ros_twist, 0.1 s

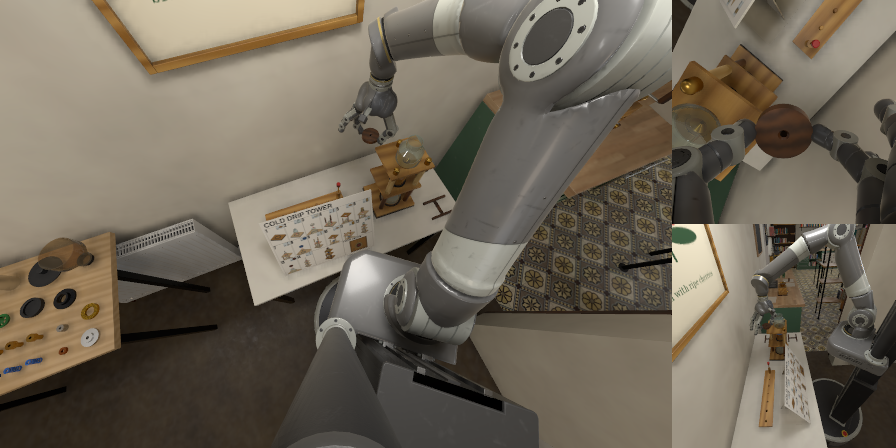R 553 220 409, 1 0 -100, 27 96 0, 52, tips 0 -39 176, 30 95 176, 0 36 178, -30 94 176. Base. Head 17 69. Camera -6 173 995, 35 10 -93, 29 -96 0

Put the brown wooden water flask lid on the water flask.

twist: {linear: {x: 0.010, y: -0.185, z: 0.168}, angular: {x: 0.00, y: 0.00, z: 0.00}}
gripper: {position: 0.037}
thumb: {thumb_x: 0.000, thumb_y: 0.000, thumb_z: 0.000}
index: {index_x: 0.000, index_y: 0.000, index_z: 0.000}
middle: {middle_x: 0.000, middle_y: 0.000, middle_z: 0.000}
ring: {ring_x: 0.000, ring_y: 0.000, ring_z: 0.000}
cmd_vel: {linear: {x: 0.000, y: 0.000}, angular: {z: 0.00}}
head: {pan: 0.00, tilt: 0.00}
